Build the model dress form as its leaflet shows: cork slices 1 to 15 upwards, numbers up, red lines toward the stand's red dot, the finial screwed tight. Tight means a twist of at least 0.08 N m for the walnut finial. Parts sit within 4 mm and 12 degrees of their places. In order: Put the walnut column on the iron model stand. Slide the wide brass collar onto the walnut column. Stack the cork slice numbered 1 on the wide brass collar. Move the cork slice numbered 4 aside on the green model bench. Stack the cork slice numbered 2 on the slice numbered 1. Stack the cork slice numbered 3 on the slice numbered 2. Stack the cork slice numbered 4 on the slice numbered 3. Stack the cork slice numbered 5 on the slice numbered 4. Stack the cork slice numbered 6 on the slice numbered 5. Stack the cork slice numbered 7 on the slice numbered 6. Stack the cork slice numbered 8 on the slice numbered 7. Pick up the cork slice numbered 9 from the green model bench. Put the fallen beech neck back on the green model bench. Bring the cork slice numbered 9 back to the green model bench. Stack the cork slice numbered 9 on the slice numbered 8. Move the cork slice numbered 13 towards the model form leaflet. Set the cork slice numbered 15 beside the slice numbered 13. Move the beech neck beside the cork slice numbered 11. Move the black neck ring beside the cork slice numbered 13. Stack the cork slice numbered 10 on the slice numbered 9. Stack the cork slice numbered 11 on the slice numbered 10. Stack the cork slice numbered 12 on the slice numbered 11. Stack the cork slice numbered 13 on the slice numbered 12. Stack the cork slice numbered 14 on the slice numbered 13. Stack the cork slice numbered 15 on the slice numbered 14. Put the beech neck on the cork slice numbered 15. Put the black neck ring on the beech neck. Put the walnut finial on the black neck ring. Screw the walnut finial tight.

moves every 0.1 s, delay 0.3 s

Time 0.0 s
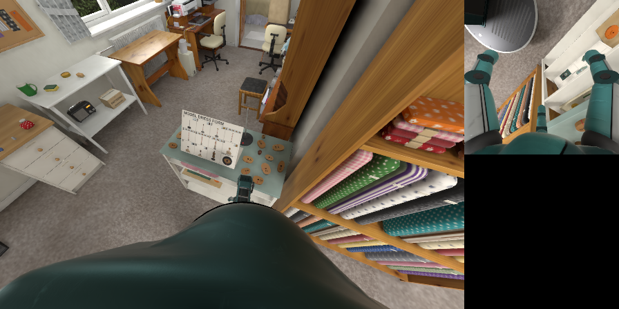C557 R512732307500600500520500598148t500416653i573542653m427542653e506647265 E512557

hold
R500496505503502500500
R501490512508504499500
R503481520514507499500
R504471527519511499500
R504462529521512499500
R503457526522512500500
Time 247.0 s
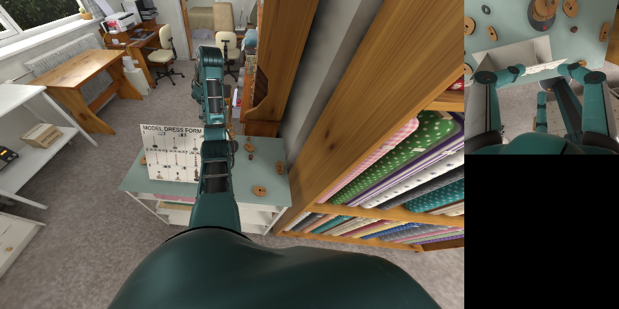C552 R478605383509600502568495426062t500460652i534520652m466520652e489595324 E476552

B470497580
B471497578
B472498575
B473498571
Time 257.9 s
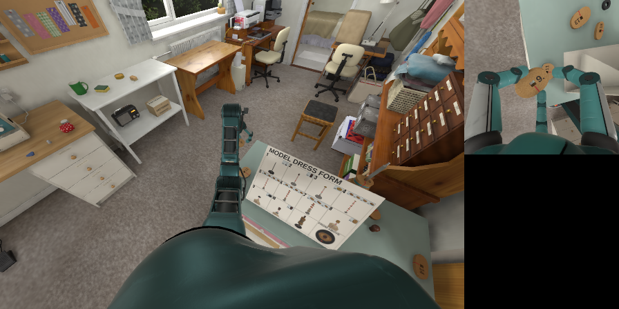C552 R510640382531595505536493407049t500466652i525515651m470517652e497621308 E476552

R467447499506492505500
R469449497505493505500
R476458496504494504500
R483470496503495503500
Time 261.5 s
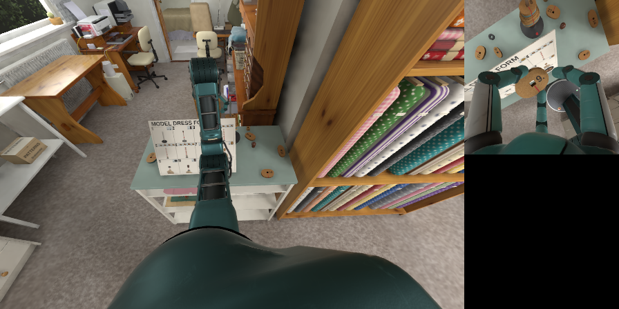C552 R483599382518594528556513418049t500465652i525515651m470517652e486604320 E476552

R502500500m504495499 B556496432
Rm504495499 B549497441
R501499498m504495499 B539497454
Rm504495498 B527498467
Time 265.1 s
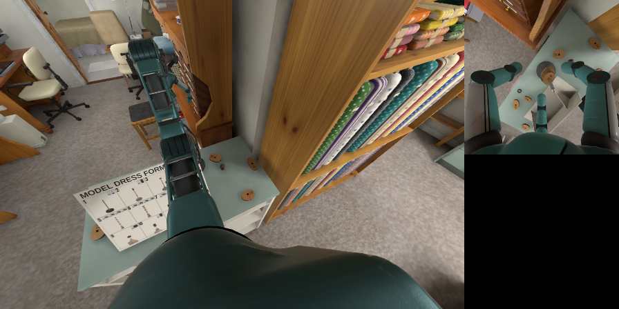C552 R441594393516596525555512417075t500455653i540523653m460523652e461586320 E476552

R489499498
R495500499
R498500500
hold
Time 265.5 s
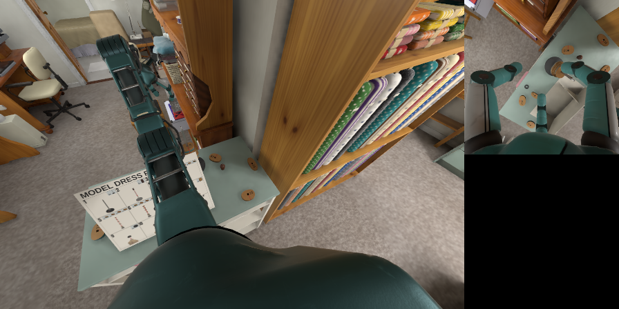C552 R426592392517595526556512418075t500455653i540523653m460523652e453579317 E476552

hold
hold
R510501493500504496500
R522503485500508491500
R533505474500513487500
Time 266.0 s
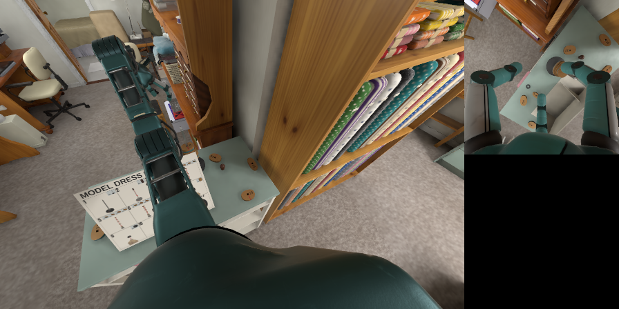C552 R424592392517595527556513419075t500455653i540523653m460523652e452579316 E476552

R541507466499517485500
R545510462499517486500
R547512462499515487500
R548517464499511489500
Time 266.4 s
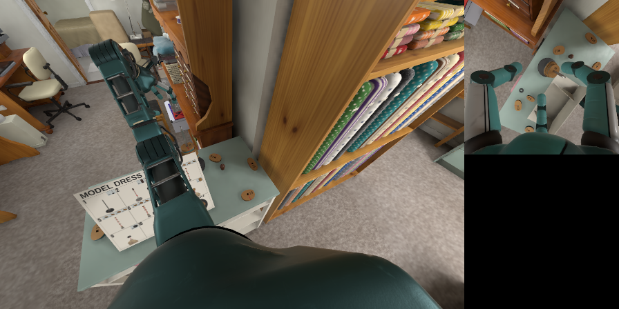C552 R433593386530592525548508413075t500454653i540523653m460523652e451585314 E476552

R549521467499507490500
R550525471499503490500
R550527474499499491500
R550529475499497491500
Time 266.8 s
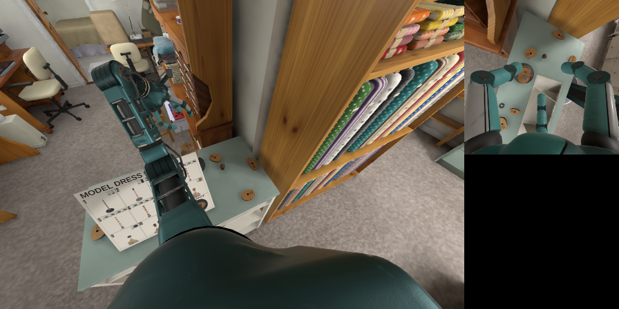C552 R453598370549585517530501405075t500454653i540523653m460523652e453600309 E476552

R550530476499496492500
R548532474499496493500
R544533470500497495500
R539533465500501497500
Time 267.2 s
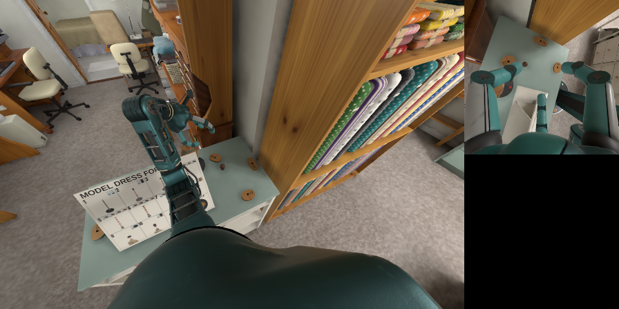C552 R474609359560579517530497405075t500454653i540523653m460523652e463619301 E476552

R534532460499504499500
R528532456498508501500
R523530455498510503500
R517524462498510504500
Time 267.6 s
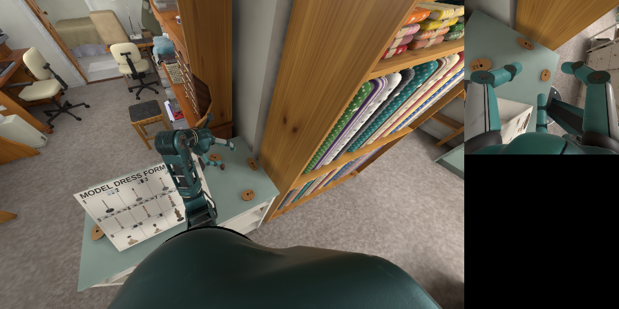C552 R493623346564574519534495406075t500454653i540523653m460523652e476636287 E476552

R512516472499508503500
R506508486499505501500
R501503496
hold
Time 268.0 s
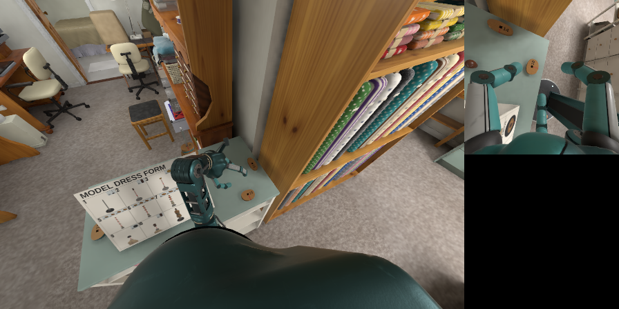C552 R503636328563577510522494403075t500454653i540523653m460523652e484645271 E476552

hold
B499500501
B492500508
B480500522
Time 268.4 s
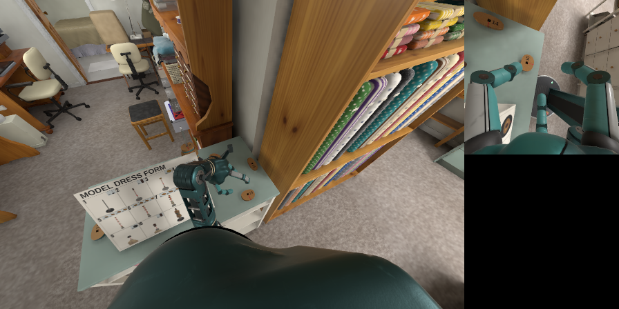C552 R505638324563578507518494402075t500454653i540523653m460523652e486647268 E476552

B465499537
B453498550
R501498495 B445497558
B441497562
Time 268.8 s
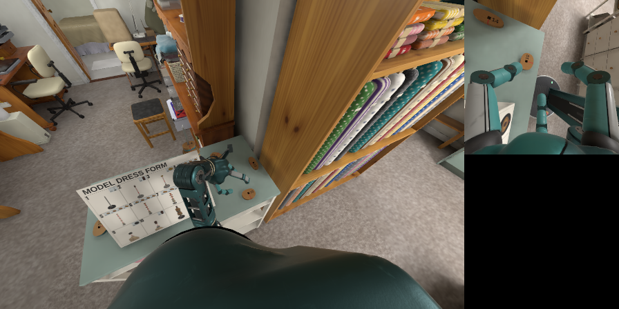C552 R505638323563578506518493402075t500454653i540523653m460523652e486646267 E476552

R500500500 B440497562
B445497558
B454498549
B465499536
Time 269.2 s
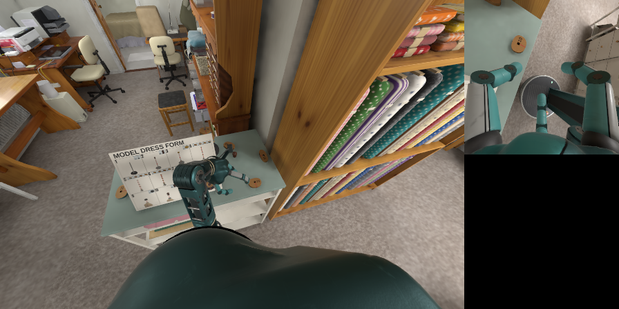C552 R505638324563578507518494402075t500454653i540523653m460523652e486647269 E476552

R500501503 B479499521
B493500509
R500502504 B500500505
B501500511
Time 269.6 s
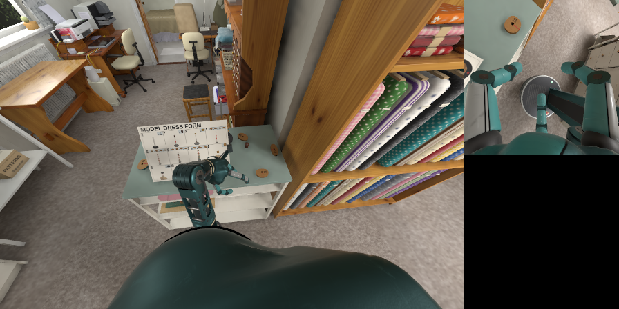C552 R504637324563578507518494402075t500454653i540523653m460523652e485647270 E476552

B500500521
B500500530
B500500537
B500500544
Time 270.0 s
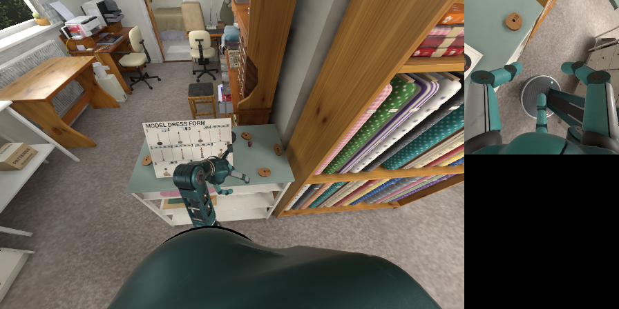C552 R505638323563578506518493402075t500454653i540523653m460523652e486646267 E476552

R499500502 B500500551
R499500501 B500500557
B500500562
B500500567
